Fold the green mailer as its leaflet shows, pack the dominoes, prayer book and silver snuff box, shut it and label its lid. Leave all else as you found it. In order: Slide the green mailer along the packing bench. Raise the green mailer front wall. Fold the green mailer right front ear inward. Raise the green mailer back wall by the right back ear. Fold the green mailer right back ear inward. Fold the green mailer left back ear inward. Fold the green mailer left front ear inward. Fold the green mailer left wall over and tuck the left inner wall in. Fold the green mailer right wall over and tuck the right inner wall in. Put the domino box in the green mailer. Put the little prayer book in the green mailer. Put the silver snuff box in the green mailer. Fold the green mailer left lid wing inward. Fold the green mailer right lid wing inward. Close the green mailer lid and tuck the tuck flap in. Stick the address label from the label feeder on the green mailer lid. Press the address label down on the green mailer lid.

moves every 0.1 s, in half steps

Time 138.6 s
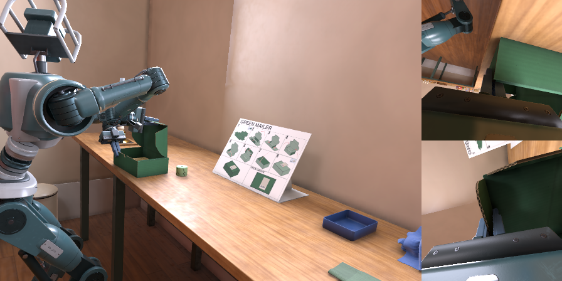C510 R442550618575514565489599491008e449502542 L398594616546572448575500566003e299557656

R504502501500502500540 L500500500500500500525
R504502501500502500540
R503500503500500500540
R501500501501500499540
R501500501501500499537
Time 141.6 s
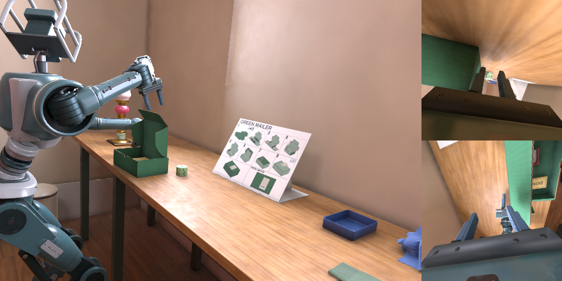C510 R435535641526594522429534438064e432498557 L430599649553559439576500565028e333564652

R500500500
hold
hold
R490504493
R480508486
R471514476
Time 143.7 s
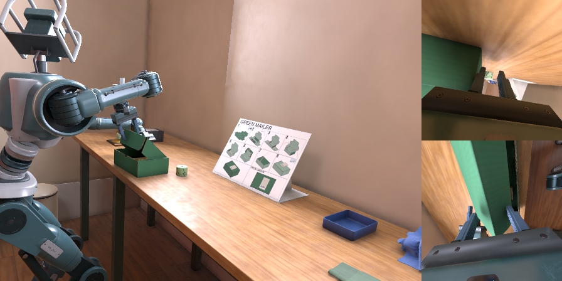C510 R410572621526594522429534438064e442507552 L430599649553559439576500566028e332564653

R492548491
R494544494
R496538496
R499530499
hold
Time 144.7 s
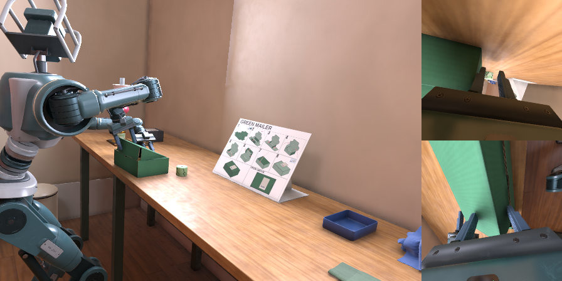C510 R407582619526594521429533438068e442511553 L430599649553559439576500565027e332564653

R490510493489500514500
R487514490489500514500
R487522490487500513500
R489526491489500511500
R492530494
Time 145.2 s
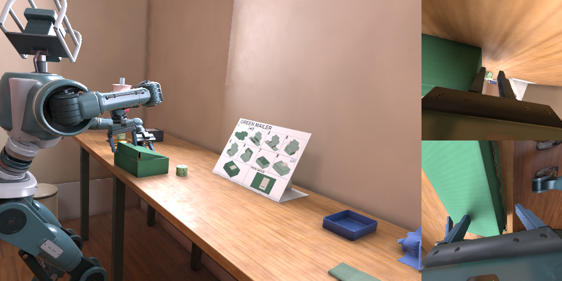C510 R405586616515598512426520436100e443516554 L430599649553559439576500565028e332564653

R496528496
R499524499
R496516496499500501500
R482496484
R466478471
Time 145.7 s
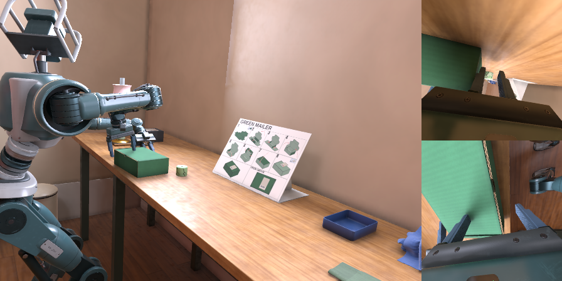C510 R403590614514598511425518436100e443518554 L430599649553559439576500566028e332564653

R458486466
R461508466
R473522478
R490520493
R500516500
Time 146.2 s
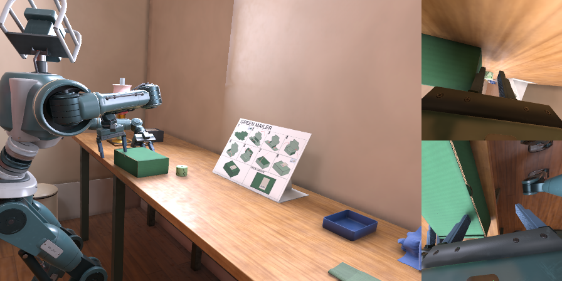C510 R395591608514598511425518436100e442518555 L430599649553559439576500566028e332564653

R501512501
R500510500
hold
hold
R501488499497500503460 L503496509500500500508
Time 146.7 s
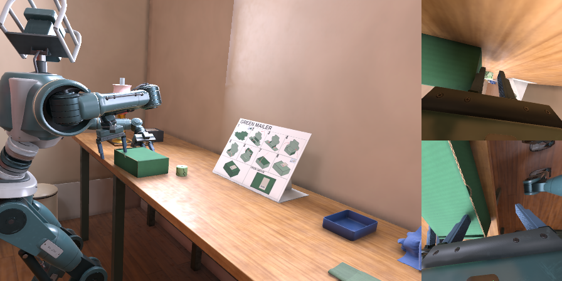C510 R395592608515598512425519436100e442518555 L430599649553559439576500566028e332564653

R504466499497500503460 L503492517501502499500
R518448493498500507460 L493482527509502489500
R536446485498498510460 L475476535520502478500
R563456473498498513460 L460472542527502468500
R582470464498498516467 L450468543532502464500
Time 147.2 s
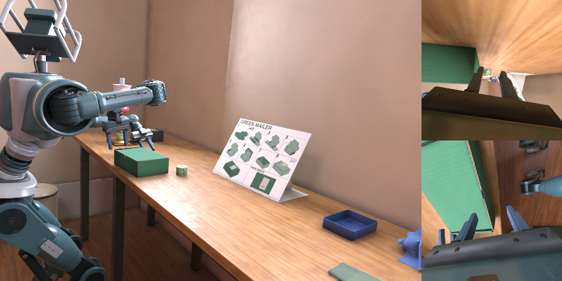C510 R400581606510599511425515436065e450514546 L427595655558559444576486564036e325563654

R592478457500498517500 L446468542532502461500
R591482459498498518500 L447466540533502459500
R591482459498500518500 L446466542533502459500
R590482460497500517500e534510411 L447466540533504462500
R591482459498498516500e525508417 L454472533526504469500e441492494
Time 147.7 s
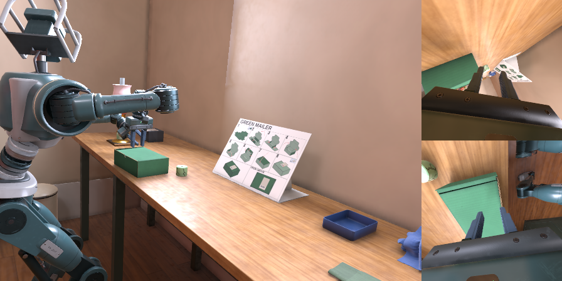C510 R426575594492599510424500435036e463517521 L411585668579548461562439549036e302563654

R591482462500498517500e519510422 L467480524519502476500
R590482460498498518500 L486490511510500487500
R588484462498498518500 L496496504
R573486468498498513500
R551490478500500508500
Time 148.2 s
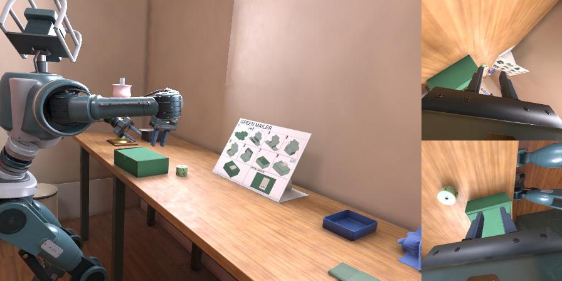C510 R449570584476597510426488433036e467520504 L407582671583543464555428542036e296562653

R526494489499500504500
hold
hold
hold
hold
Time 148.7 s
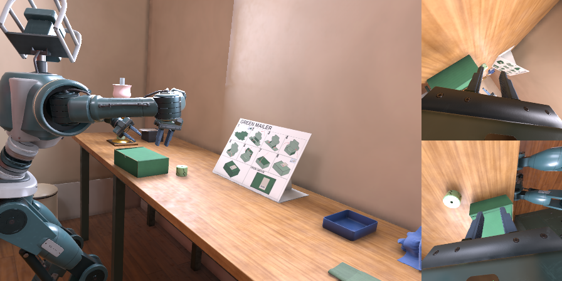C510 R452570582474596509427487433036e467520503 L407582671583543464555428542036e296562653

B502502506
B506507517
B510513530
B514518541
B517522551
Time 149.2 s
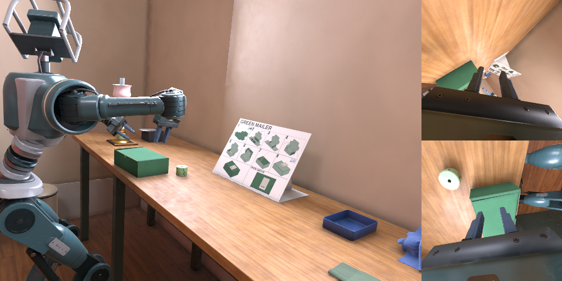C510 R447570600474596507434487426036e469520518 L393582684586543473551428548036e287562655

R500500500 B520525560
B522529568
B524531573
B525533577
B525534580
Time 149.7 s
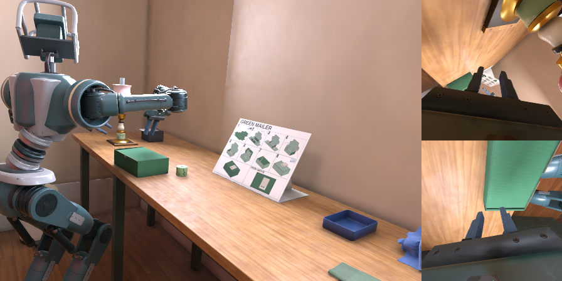C510 R424570645473596499455487412036e467520570 L350582712590543496537428559036e256562656

B525534580
B525533576
B523531571
B521528566
B519524558
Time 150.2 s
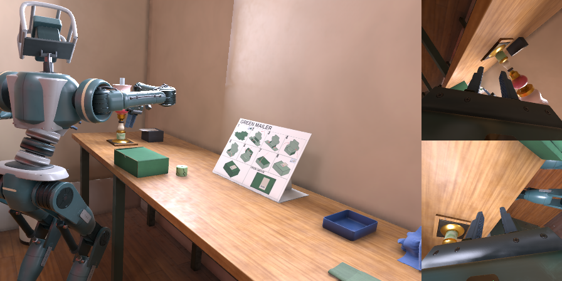C510 R388570683474596492480486403036e449520623 L299582727588543520519428567036e223562649

B516520549
B513516538
B509511527
B505506515
B502503501
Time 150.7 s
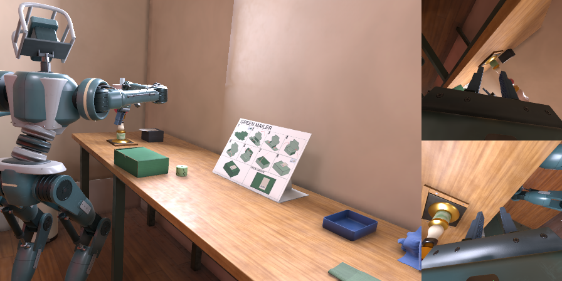C510 R372570695475596489490486401036e436520646 L279582730586543529512428568036e209562642

B504504488
B509509476
B514514465
B519519454
B523523444
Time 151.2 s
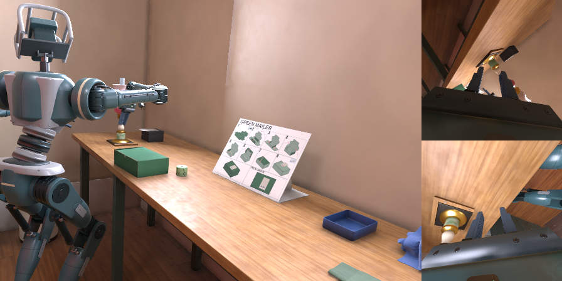C510 R379570696474596493479487403036e437520640 L291582741588543519520428566036e210562659

B527526435
B529528429
B531530423
B532531421
B532530421
